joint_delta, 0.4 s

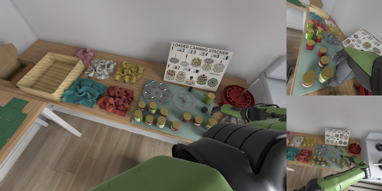R joints -58 72 71 32 65, 199 -550 145, -2 11 -99, 98 22 1, 60, tips 15 9 124, 24 84 126, 6 84 125, -10 41 66. Torso joints 912. Base. Head -25 57. Camera 114 -30 853, 49 -23 -84, -42 -91 0

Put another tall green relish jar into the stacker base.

R510488517461532500t500501500i500499500m500499500r500500500 B500500500
